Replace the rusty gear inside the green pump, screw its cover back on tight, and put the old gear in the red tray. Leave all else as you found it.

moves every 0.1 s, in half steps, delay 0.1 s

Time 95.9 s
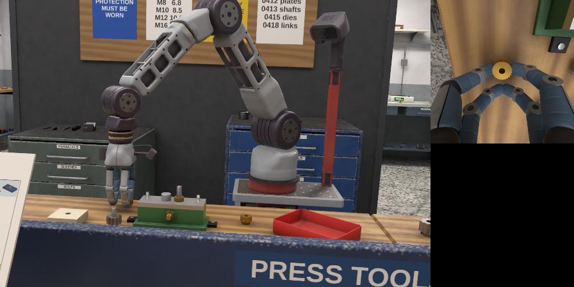C510 R444582520500600500500500400021t518482646i518519646m482505646r482496646e501460567

R500510500
hold
R500502500
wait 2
R502502500500502500500t500516493i500476490m500475486r500525486
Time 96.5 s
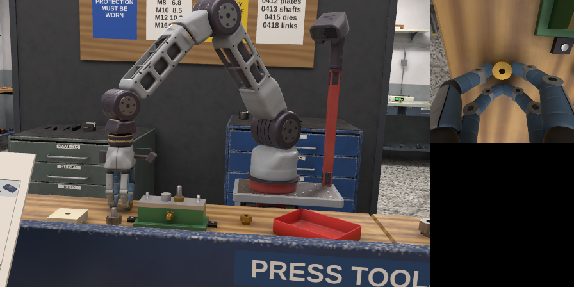C510 R444584520500600500500500400021t518482646i518519646m482505646r482496646e501461566

Rt500505498i500492497m500491496r500509496
R500502500t500499500i500500501m500501500r500500499
Ri500501500r500500499
R500500500r500500499
Rt500499500i500500499m500500499r500500499
R500498500t500497500i500502500m500502500r500498500
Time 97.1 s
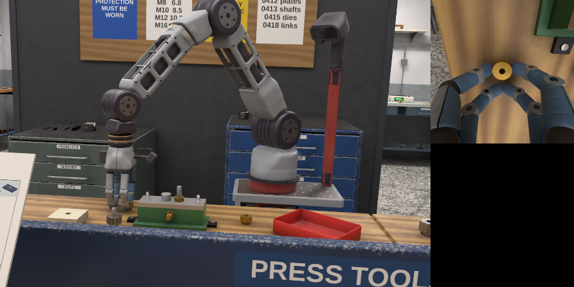C510 R445584520500600500499500400025t518480646i518521646m482508647r482493646e501461566

R500494500t500493500i500507500m500508500r500492500
R500478500t500490500i500510500m500515500r500486500
R502458498t500489500i500511500m500520500r500480500
R517438489t500489500i500511500m500519500r500480500
